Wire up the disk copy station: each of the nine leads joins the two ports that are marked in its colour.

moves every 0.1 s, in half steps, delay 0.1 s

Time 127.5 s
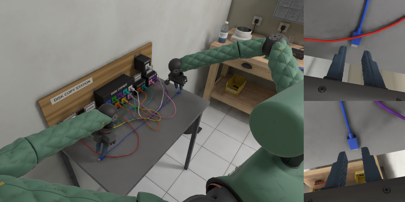C541 R554713525522594526422500563025e658613484 L448712394478594473578500437027e401624302

R502522499 L492532484
R503520501 L500534496e500510516
R503518501 L512524510
R502512499 L521508523
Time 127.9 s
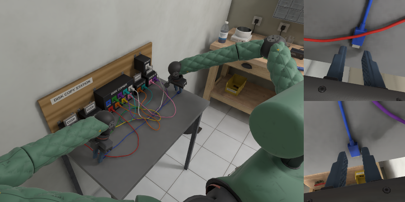C541 R554718525522594526422500563025e657616484 L445719391479594473578500437027e401627299

R502508499 L526502527
R504508498 L524500524
R503504496 L515498515
L506498506
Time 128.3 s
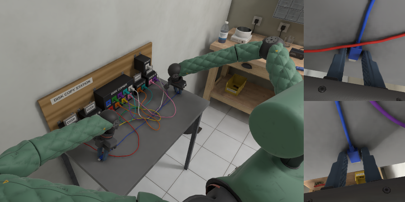C541 R554721525522594526422500563025e656618485 L449721396478594473578500437027e401627307

hold
R502498499500500500475 L502498499500500500473
hold
hold
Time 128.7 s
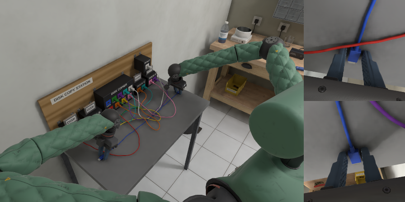C541 R554721524522594526423500563025e656618485 L450721396478594473578500437027e402627308

hold
hold
R502484499500498500500 L503486501500502500500
R500464500500496500500e493488499 L500470504500504500500
R495440498501486502500e498476496 L493460513500514500500
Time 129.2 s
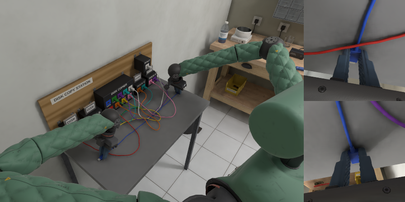C541 R554720524522594526422500563016e657617485 L450720397478594473577500437016e402626308

R489428497501474502500e502472495 L487458523500524500500
R487422498500466500500 L482460530500530500500
R484420500500464500500 L480462535500532500500
R484420500500464500500 L485470535500532500500
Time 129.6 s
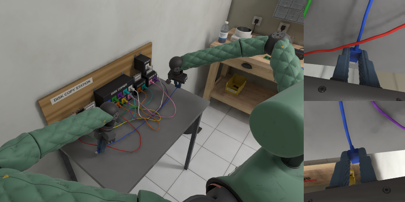C541 R552706524516594530412500548016e660610483 L447712401475594477566500425016e402622308

R483422498500462500500 L489474535501534502500
R477428492500462500500 L496480534501534502500e505490527
R468432483500462500500 L498482535500534500500e507490530
R454446468500464500500e472480499 L502486533500532500500e508492528
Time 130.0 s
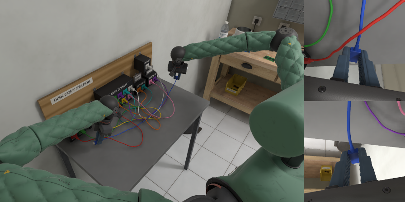C541 R547689524507594533402500521016e664604480 L444707409469594484545500411016e403619311

R437460454500464500500e458484502 L504490532502532499500e507496526
R424466443500464500500e446486504 L504494534502534499500
R423474437500464500500 L506494533500532500500
R419478432500462500500 L509496534501534502500
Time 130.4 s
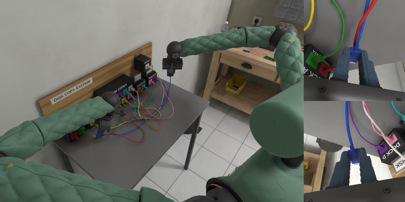C541 R534680515498594534400500494016e658599480 L444705417467594492522500402016e404617315

R420482434498464501500 L511496533501532502500
R419492430498466501500e430502505 L511496533502532499500
R421502429501470502500e425502504 L511496533500534500500
R420512427501474502500e421512506 L511498533500534500500
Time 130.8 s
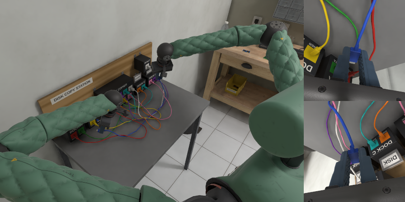C541 R514677498488594532407500464016e642597480 L446705426466594502493500400016e405617319

R422520426500476500500e419518505 L511498533500534500500
R425524427498476501500e418520503 L511498533502532499500
R425524427498476501500e419520500 L510500536502532499500
R426524429501476502500 L508502536500534500500
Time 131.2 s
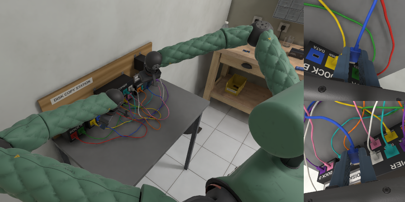C541 R498681484483594529414500449016e630598480 L447705432467594510471500404016e405617321

R425526431501474502500 L506508537501534502500
R422522444500470500500 L503516539501532502500
R426518463498468501500 L497524538500530500500
R443516483499472503500 L495526532500524500500e504514525
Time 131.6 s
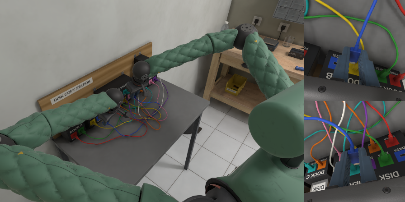C541 R481687470478594526426500433016e614601479 L448708441470594518448500414016e406618325

R468508499501480502500 L493522524502516499500
R488500502 L498510513500508500500
hold
L504496498501500502500
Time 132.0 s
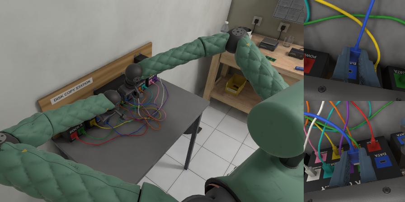C541 R472690468474594521437500423016e607606479 L446713446474594521437500422016e406620328

R502496499500498500500
Re488508499 L502498499500500500500
hold
hold
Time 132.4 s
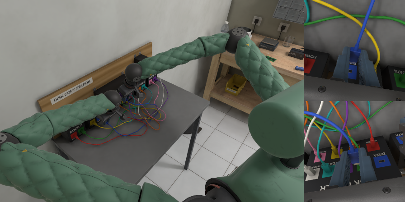C541 R472690468474594521437500422016e607605479 L446713446473594522437500422016e406620328

hold
hold
R504496498
R504496498 L502494499
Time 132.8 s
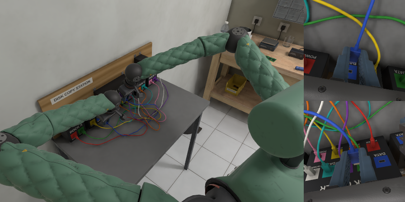C541 R472690468474594521437500422016e607605479 L446713446473594521437500422016e406620328

R504496498
hold
hold
L492496506
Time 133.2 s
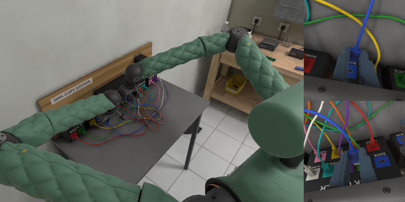C541 R472690468474594521437500422016e607605478 L446713446473594521437500422016e406620328

L483496516
L480498518
L482498517
L484496513501500502500
